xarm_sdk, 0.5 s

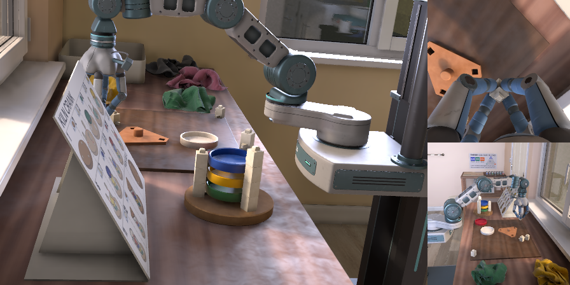R 706 25 105, 1 0 -100, 99 -10 1, 19, tips 0 -17 157, 18 0 157, 0 20 158, -20 0 157. Camera 650 1476 509, -15 -94 -31, -99 13 9
arm.set_servo_cartesian([705.9, 25.5, 105.1, 179.5, -0.2, 84.2])
arm.set_gripper_position(99)
arm.move_thumb(0.0, -17.3, 157.4)
arm.move_index(18.2, 0.0, 157.4)
arm.move_middle(0.0, 20.4, 158.0)
arm.move_ring(-19.8, 0.0, 157.1)

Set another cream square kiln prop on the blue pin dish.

arm.set_servo_cartesian([657.9, 95.7, 132.1, 179.8, -0.2, 63.2])
arm.set_gripper_position(19)
arm.move_thumb(0.0, -7.8, 152.9)
arm.move_index(3.2, 0.0, 149.4)
arm.move_middle(0.0, 3.9, 150.0)
arm.move_ring(-6.2, 0.0, 150.1)
